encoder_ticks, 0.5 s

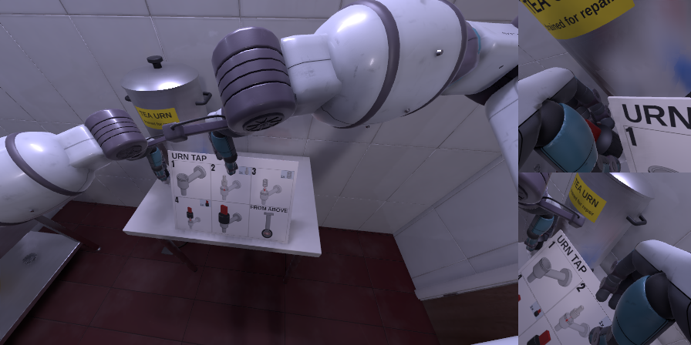R joints 124 37 -88 139 62 -86 87, 521 29 334, 5 3 -100, 96 28 5, 36, tips 21 30 153, 33 86 154, 9 87 154. L joints 84 61 -62 126 41 -95 81, 652 278 191, -1 1 -100, -91 -42 0, 36, tips 21 -28 153, 35 -84 155, 9 -85 154. Torso joints 469. Base. Camera 201 -10 629, 67 -8 -74, -12 -99 0
3463,2466,1051,3624,2750,1068,3042,36,21,30,153,33,86,154,9,87,154,2999,2737,1338,3484,2519,962,2974,36,21,-28,153,35,-84,155,9,-85,154,469,0,0,2048

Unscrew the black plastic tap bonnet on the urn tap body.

3463,2467,1051,3623,2750,1069,3040,37,21,29,153,33,86,155,9,87,155,2995,2844,1343,3436,2757,1340,2405,49,21,-23,153,34,-93,155,9,-93,155,469,0,0,2048
